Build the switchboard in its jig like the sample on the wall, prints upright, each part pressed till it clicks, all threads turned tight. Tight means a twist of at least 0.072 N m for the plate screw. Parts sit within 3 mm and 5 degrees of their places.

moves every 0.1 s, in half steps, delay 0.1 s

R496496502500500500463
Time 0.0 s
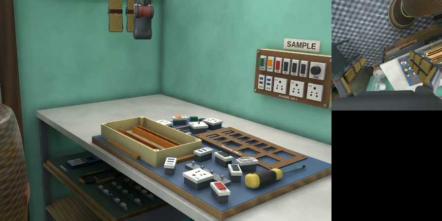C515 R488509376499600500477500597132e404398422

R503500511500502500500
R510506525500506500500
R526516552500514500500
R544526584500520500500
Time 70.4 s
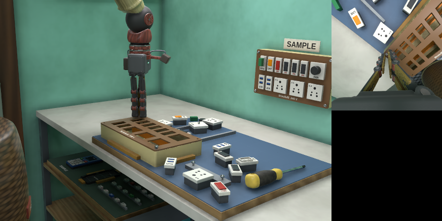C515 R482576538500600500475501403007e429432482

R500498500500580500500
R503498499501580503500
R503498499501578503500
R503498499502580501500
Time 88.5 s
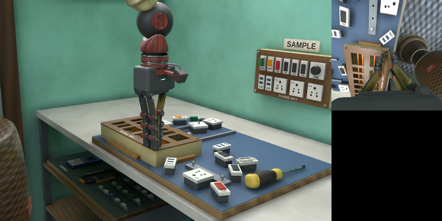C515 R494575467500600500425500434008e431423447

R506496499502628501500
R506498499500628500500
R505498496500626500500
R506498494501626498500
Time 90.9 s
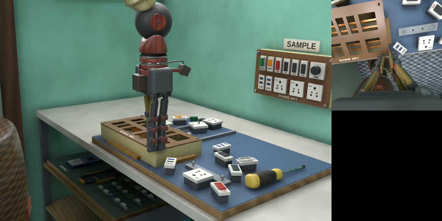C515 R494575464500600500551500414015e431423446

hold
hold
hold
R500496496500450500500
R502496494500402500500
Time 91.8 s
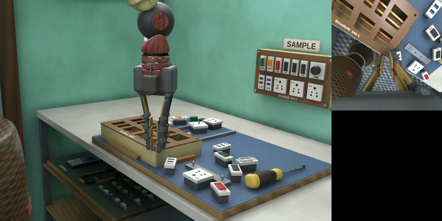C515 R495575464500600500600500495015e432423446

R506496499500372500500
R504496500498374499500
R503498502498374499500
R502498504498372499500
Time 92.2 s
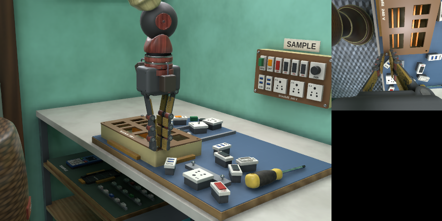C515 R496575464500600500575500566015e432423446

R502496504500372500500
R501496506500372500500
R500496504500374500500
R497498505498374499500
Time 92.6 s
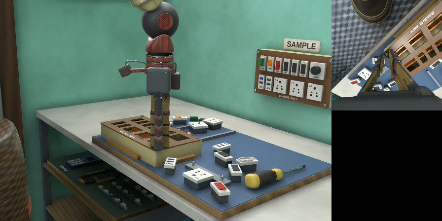C515 R497575465500600500496500600015e433424447

R495496504499374497500
R494496506501372498500
R493496503500372500500
R493498500498372499500
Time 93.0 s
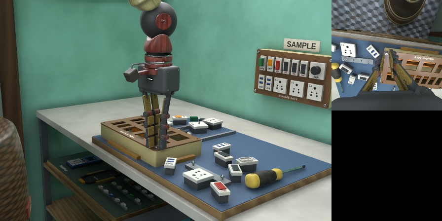C515 R496575467500600501414500551015e433424447

R491498499498374499500
R489496498498374499500
R490496496498372499500
R492498495500372500500
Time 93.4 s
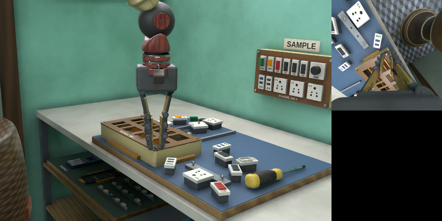C515 R495575467500600500403500476015e432423448

R493498493500374500500
R494498491498374499493
R494498491498372499500
R495500492500380500500
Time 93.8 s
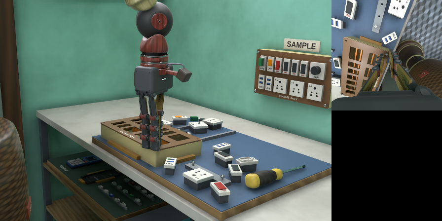C515 R494575466500600500457500410015e431423447

R499498494500422500500
hold
R499496497501494498500
hold
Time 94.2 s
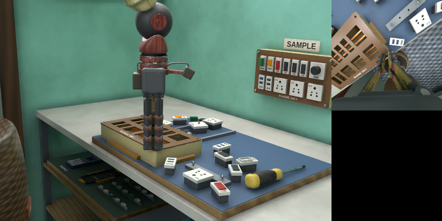C515 R493575465500600500502500400008e431423447

R499496497500500500497
hold
hold
R500496500501550498500
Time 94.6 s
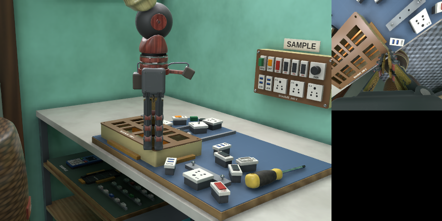C515 R493575465500600500502500400008e431423447

R501496503501600498500
R501496506502626501500
R502496504502626501500
R503496502502626501500
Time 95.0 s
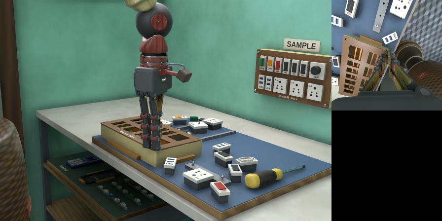C515 R494575466500600500441500419007e431423447

R504496500502628501500
R506496499502628501500
R505496496502628501500
R505496496500626500500
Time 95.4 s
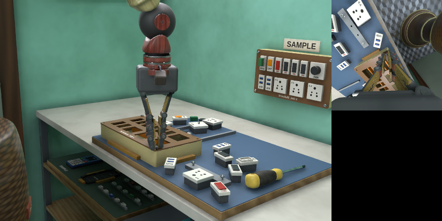C515 R495575467500600500400500495007e432424448

R504496493500626500500
R503496492500626500500
R501496491502628501500
R499496490502628501500
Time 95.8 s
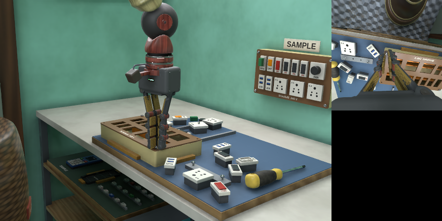C515 R497576467500600500433500574007e433424447

R499496490502628501500
R496496491500628500500
R495496490502628501500
R494496491502626501500
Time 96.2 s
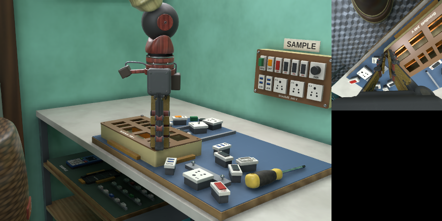C515 R497576465501600500515500599007e433424447

R494496491502626501500
R493496493502626501500
R492496495502628501500
R492496495502628501500
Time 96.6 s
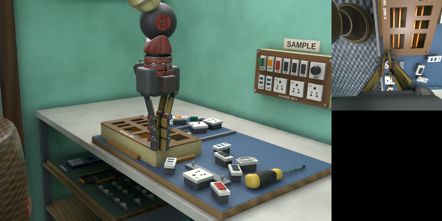C515 R496576464501600500591499541007e432424446

R490496496502628501500
R491496499502628501500
R493494500502626501508
R493494503502626501500
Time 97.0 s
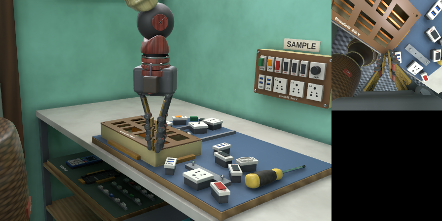C515 R494576464500600500594500465007e432423446

R493494503502620501500
R494496501503578499500
R497496498503532499500
R499498497500506500500
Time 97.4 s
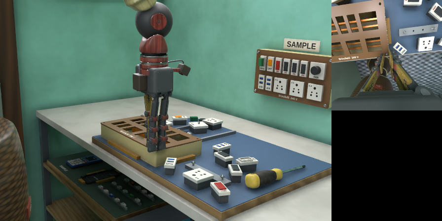C515 R494575464500600501551500414015e431423446

hold
R498498499
hold
hold
hold
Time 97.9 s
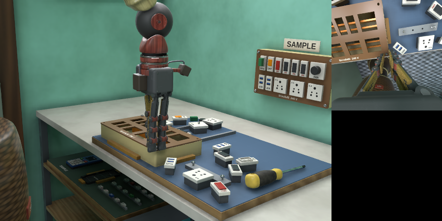C515 R494575464500600500551500414015e431423446

R500496496500450500500
R504496493500402500500
R504496493500376500500
R506496494500374500500
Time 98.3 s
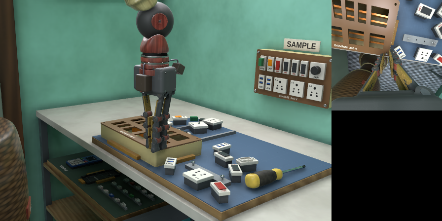C515 R494575464500600500582500443015e431423446

R505496496498372499500
R506496499499372497500
R504498500498372499500
R504498500500372500500
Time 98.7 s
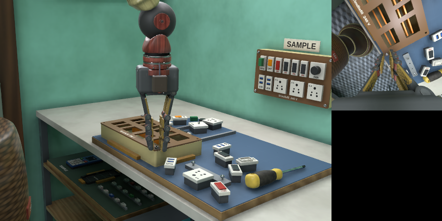C515 R496575464500600500596499528015e432423446

R503498502500372500500
R503496502500374500500
R502496504498374499500
R501496506498372499500
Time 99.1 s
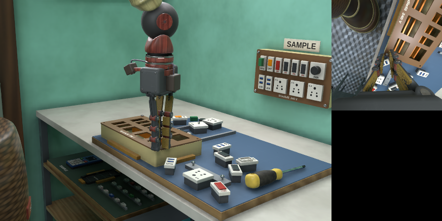C515 R497575465500600500529500596015e433424447

R498496506499372497500
R497496505501374498500
R495498504500374500500
R495498504498372499500
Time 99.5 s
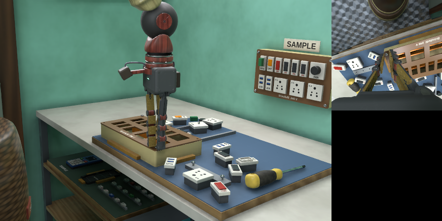C515 R496575466500600501444500583015e433424447

R493498503498372499500
R492496502498372499500
R491496499498374499500
R489496498500374500500
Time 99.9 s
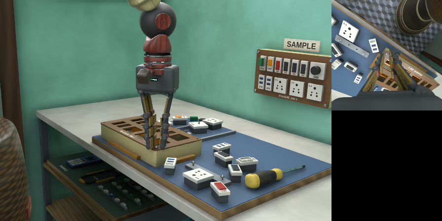C515 R496575467500600500402500519015e432424448

R490498496500374500500
R492498495500372500500
R493498493498372499500
R494498491498372499492
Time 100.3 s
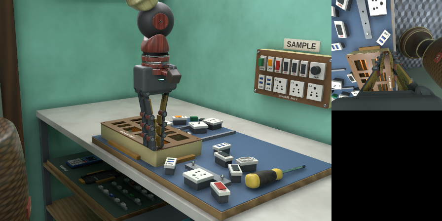C515 R494575467500600500423500436015e431423447

R494498491498374499500
R496498491500382500500
R497498493500422500500
hold
